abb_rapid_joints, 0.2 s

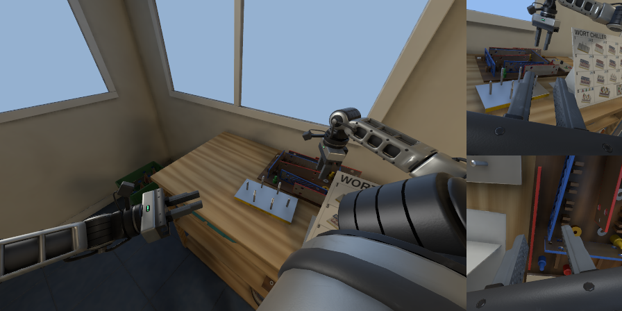R joints 124 120 -115 99 -105 97 128, 211 -596 935, 0 0 -100, 56 -83 0, 42. L joints 87 10 -125 84 -138 -48 37, 360 -158 999, -32 -95 0, -95 32 0, 25. Torso joints 440. Base. Camera 105 -58 1328, 60 -54 -59, -67 -75 0
T_ROB_R: MoveAbsJ [123.7,119.8,-115.2,99.2,-105.3,97.2,127.8], vmax, fine, tool0;
T_ROB_R: g_MoveTo 42.0;
T_ROB_L: MoveAbsJ [87.4,10.2,-125.5,84.2,-138.0,-48.1,37.4], vmax, fine, tool0;
T_ROB_L: g_MoveTo 24.5;
Set_torso [439.7];
Set_base [0.0,0.0,0.0];

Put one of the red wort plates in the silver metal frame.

T_ROB_R: MoveAbsJ [124.8,122.3,-117.2,102.1,-106.9,96.7,144.0], vmax, fine, tool0;
T_ROB_L: MoveAbsJ [87.4,10.2,-125.5,84.1,-138.0,-48.1,37.4], vmax, fine, tool0;
Set_base [0.1,0.0,0.0];
